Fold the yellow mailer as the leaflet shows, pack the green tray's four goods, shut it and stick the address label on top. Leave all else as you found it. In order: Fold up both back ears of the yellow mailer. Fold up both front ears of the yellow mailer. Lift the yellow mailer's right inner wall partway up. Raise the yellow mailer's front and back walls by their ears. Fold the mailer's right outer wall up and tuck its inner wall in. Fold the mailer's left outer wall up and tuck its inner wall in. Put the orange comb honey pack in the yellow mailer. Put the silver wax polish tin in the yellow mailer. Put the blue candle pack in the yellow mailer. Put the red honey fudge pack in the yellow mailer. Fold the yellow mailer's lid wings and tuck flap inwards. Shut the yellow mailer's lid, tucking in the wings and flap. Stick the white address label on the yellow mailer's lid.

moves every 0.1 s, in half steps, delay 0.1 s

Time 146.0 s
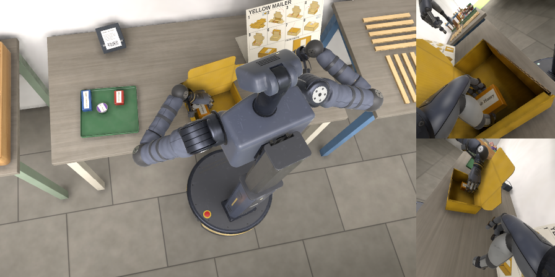C570 R600841455501600498402501517049t515503625i515590626m506544574r490540566l479539560e682803402 L513879425500600499405500468051t515486624i520420625m504419625r487420622l472421609e453834351

Lt500501500i500499500m500499500r500499500l500499500
L500500500t500502500i500498500m500498500r500497500l500498500
L500502500t500503500i500497500m500496500r500496500l500497500
Lt500504500i500496500m500495500r500495500l500495500
Lt500507500i500494500m500494500r500494500l500490500
Lm500496500
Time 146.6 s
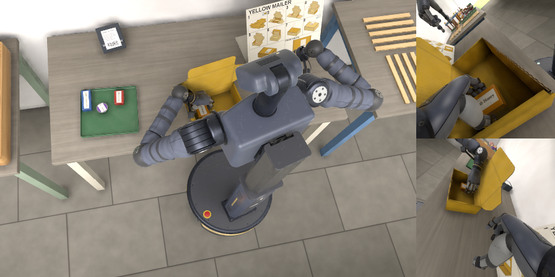C570 R600841455501600498402501517049t515503625i515590626m506544574r490540566l479539560e682803402 L513880425500600500405500468059t515490624i521416625m504415625r487416622l472418609e453835351

Lt500503500
hold
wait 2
L500452500e496496506
L500406500t500504500i500496500m500496500r500496500l500496499
L496392497
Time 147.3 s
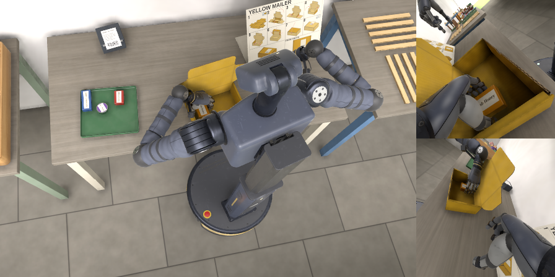C570 R600841455501600498402501517049t515503625i515590626m506544574r490540566l479539560e682803402 L513876425500600500405500468068t515495624i521411625m504411625r487411622l472409609e453834351

L489398492
L465414477
L438438458
L421468444
L414490439
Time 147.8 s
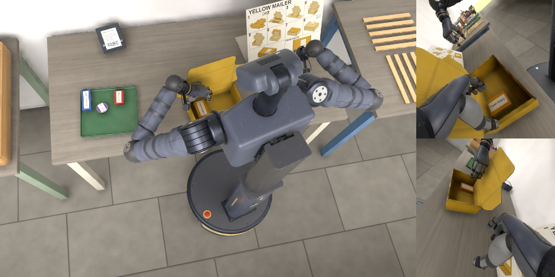C570 R600841455501600498402501517049t515503625i515590626m506544574r490540566l479539560e682803402 L506851420500600500405500468076t515499624i521408625m504408625r487407622l473407608e444825350

L412500440
L409502443
L404504455500496500500e474414417
L400506470500490500500e482418433
L396510491498480501500e486430460
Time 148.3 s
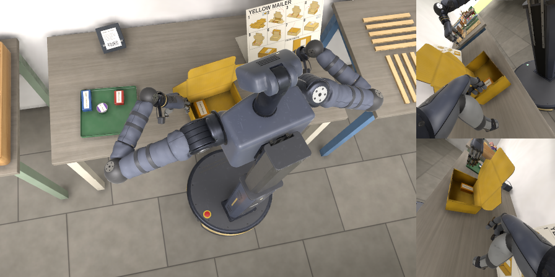C570 R600841455501600498402501517049t515503625i515590626m506544574r490540566l479539560e682803402 L484850406500600500405500468076t515499624i521408625m504408625r487407622l473407608e433804325

L395512512498472501500
L396514524500468500500
L396514529501468502500
L396514529499468503500
L398514528499468503500
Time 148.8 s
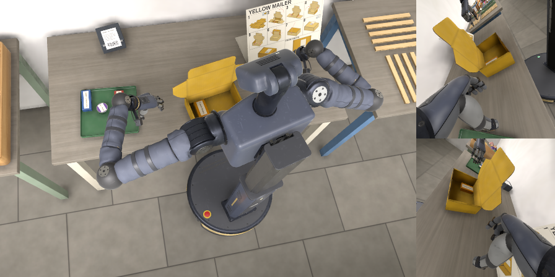C570 R600841455501600498402501517049t515503625i515590626m506544574r490540566l479539560e682803402 L453853407500600500417500445076t515499624i521408625m504408625r487407622l473407608e431793319

L398514528500468500500
L397514530500468500500
L399514530501470502500
L399514530501470502500
L397514530499468503500
